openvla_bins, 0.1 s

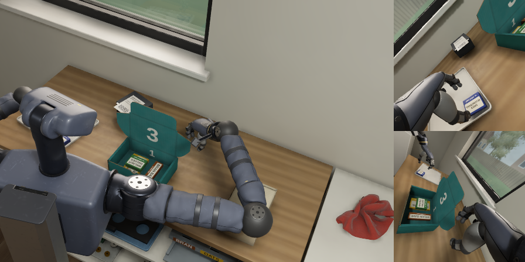R -6 38 1610, -19 56 80, -49 -76 42, 45, tips 15 17 124, 24 77 125, 6 77 125, -10 40 66, -21 39 59. L -553 -30 1794, -8 71 70, -64 50 -58, 61, tips 15 -9 124, 24 -85 125, 6 -85 125, -10 -41 66, -22 -39 60. Base. Camera 2160, 8 -71 -70

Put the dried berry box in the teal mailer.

128 128 128 128 128 128 120 128 128 128 128 128 128 128 128 128 128 128 128 128 128 128 128 128 129 128 128 127 165 128 128 128 128 128 128 128 127 128 128 128 128 128 128 128 128 128 128
